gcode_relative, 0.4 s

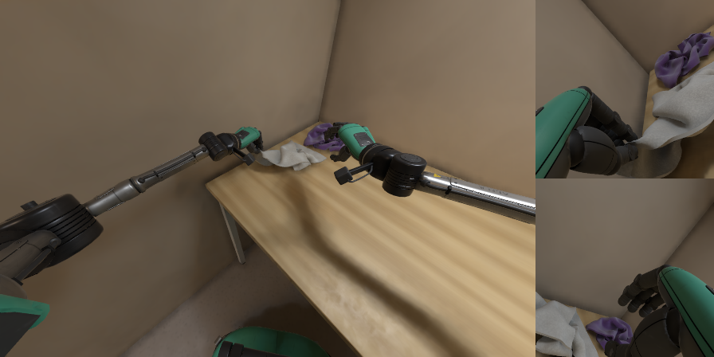R 597 -102 194, 62 25 -74, 69 28 67, 44, tips 15 18 124, 21 76 126, 4 76 125, -13 77 121, -27 78 109. L 684 136 104, 48 -17 -86, -76 41 -50, 0, tips 14 -38 125, 21 -53 126, 2 -50 127, -13 -47 122, -28 -49 109. Base. Head 9 38. Camera 139 13 499, 70 12 -70, 15 -99 -2

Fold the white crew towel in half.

T1 G91 G1 X0.0 Y0.0 Z0.0 A0.0 B0.0 C0.0 S44.0
T2 G91 G1 X-23.7 Y-3.3 Z25.9 A-3.0 B-1.9 C-0.3 S0.0
